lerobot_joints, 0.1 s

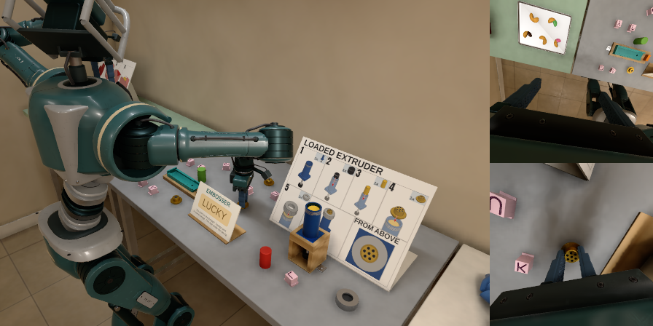R joints 88 40 -117 103 -98 63 -56, 427 -180 826, -1 0 -100, -86 -52 1, 25. L joints 35 118 -6 124 127 -101 28, 252 382 1181, 0 0 -100, 0 -100 0, 110. Torso joints 418. Base. Camera -285 -893 1546, 62 62 -49, 71 -70 1
{"right_j1.pos": 87.9, "right_j2.pos": 39.5, "right_j3.pos": -117.2, "right_j4.pos": 102.5, "right_j5.pos": -98.3, "right_j6.pos": 62.9, "right_j7.pos": -55.8, "right_grip.pos": 23, "left_j1.pos": 34.6, "left_j2.pos": 117.6, "left_j3.pos": -6.1, "left_j4.pos": 124.4, "left_j5.pos": 126.8, "left_j6.pos": -100.7, "left_j7.pos": 28.0, "left_grip.pos": 100, "t1.pos": 418.1, "forward.pos": 0.0, "left.pos": 0.0, "turn_left.pos": 0.0}

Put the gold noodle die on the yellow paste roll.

{"right_j1.pos": 91.7, "right_j2.pos": 40.9, "right_j3.pos": -116.7, "right_j4.pos": 104.9, "right_j5.pos": -95.5, "right_j6.pos": 65.3, "right_j7.pos": -56.3, "right_grip.pos": 19, "left_j1.pos": 35.0, "left_j2.pos": 117.4, "left_j3.pos": -6.7, "left_j4.pos": 124.7, "left_j5.pos": 126.5, "left_j6.pos": -100.5, "left_j7.pos": 28.0, "left_grip.pos": 100, "t1.pos": 420.4, "forward.pos": 0.0, "left.pos": 0.0, "turn_left.pos": 0.0}
